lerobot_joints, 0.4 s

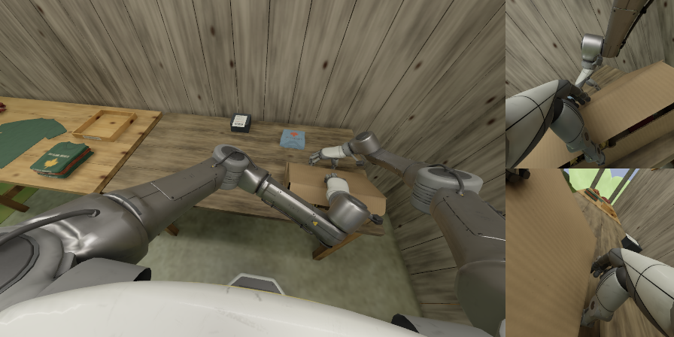R joints 57 39 -83 34 -37 58 78, 714 -257 56, 0 5 -100, 18 98 5, 82, tips 11 2 134, 25 100 136, 7 99 135, -12 100 132. L joints 67 -2 -95 95 13 -94 116, 493 -249 156, 22 -11 -97, -97 6 -23, 103, tips 9 7 134, 25 -110 135, 7 -113 135, -11 -110 131. Torso joints 843. Base. Head 9 52. Camera 132 8 734, 61 9 -79, 15 -99 0
{"right_j1.pos": 56.7, "right_j2.pos": 39.3, "right_j3.pos": -82.8, "right_j4.pos": 33.8, "right_j5.pos": -36.6, "right_j6.pos": 58.2, "right_j7.pos": 78.2, "right_grip.pos": 79, "right_thumb_x.pos": 10.5, "right_thumb_y.pos": 1.6, "right_thumb_z.pos": 134.4, "right_index_x.pos": 25.0, "right_index_y.pos": 100.1, "right_index_z.pos": 136.0, "right_middle_x.pos": 6.5, "right_middle_y.pos": 99.4, "right_middle_z.pos": 134.9, "right_ring_x.pos": -11.7, "right_ring_y.pos": 100.3, "right_ring_z.pos": 131.5, "left_j1.pos": 66.9, "left_j2.pos": -2.1, "left_j3.pos": -95.5, "left_j4.pos": 94.5, "left_j5.pos": 12.7, "left_j6.pos": -94.1, "left_j7.pos": 115.6, "left_grip.pos": 99, "left_thumb_x.pos": 9.2, "left_thumb_y.pos": 7.2, "left_thumb_z.pos": 133.5, "left_index_x.pos": 25.0, "left_index_y.pos": -110.4, "left_index_z.pos": 134.7, "left_middle_x.pos": 6.8, "left_middle_y.pos": -113.1, "left_middle_z.pos": 135.1, "left_ring_x.pos": -11.2, "left_ring_y.pos": -110.5, "left_ring_z.pos": 131.1, "t1.pos": 842.6, "forward.pos": 0.0, "left.pos": 0.0, "turn_left.pos": 0.0, "pan.pos": 8.6, "tilt.pos": 51.6}

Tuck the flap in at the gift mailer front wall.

{"right_j1.pos": 56.6, "right_j2.pos": 39.2, "right_j3.pos": -82.8, "right_j4.pos": 33.6, "right_j5.pos": -36.5, "right_j6.pos": 58.1, "right_j7.pos": 78.1, "right_grip.pos": 70, "right_thumb_x.pos": 10.5, "right_thumb_y.pos": 1.6, "right_thumb_z.pos": 133.6, "right_index_x.pos": 24.7, "right_index_y.pos": 99.9, "right_index_z.pos": 135.1, "right_middle_x.pos": 6.5, "right_middle_y.pos": 99.9, "right_middle_z.pos": 134.9, "right_ring_x.pos": -11.7, "right_ring_y.pos": 100.5, "right_ring_z.pos": 131.5, "left_j1.pos": 68.5, "left_j2.pos": -1.4, "left_j3.pos": -92.6, "left_j4.pos": 95.6, "left_j5.pos": 19.6, "left_j6.pos": -92.7, "left_j7.pos": 113.8, "left_grip.pos": 94, "left_thumb_x.pos": 9.1, "left_thumb_y.pos": 3.5, "left_thumb_z.pos": 134.6, "left_index_x.pos": 24.9, "left_index_y.pos": -107.3, "left_index_z.pos": 136.1, "left_middle_x.pos": 6.7, "left_middle_y.pos": -111.0, "left_middle_z.pos": 136.0, "left_ring_x.pos": -11.2, "left_ring_y.pos": -106.5, "left_ring_z.pos": 131.1, "t1.pos": 843.9, "forward.pos": 0.1, "left.pos": 0.2, "turn_left.pos": 0.0, "pan.pos": 8.6, "tilt.pos": 51.6}
